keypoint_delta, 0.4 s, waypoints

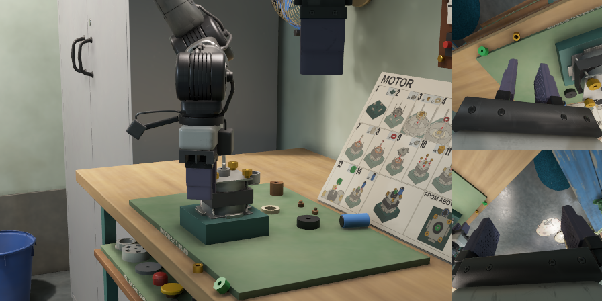R 93 58 708, 0 100 0, -10 0 -99, 94. L -37 290 1072, 0 100 0, 14 0 99, 28. Base. Camera 418, 0 21 98, 100 0 0

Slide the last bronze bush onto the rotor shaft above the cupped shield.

R500500500 L482571472476500497524499502
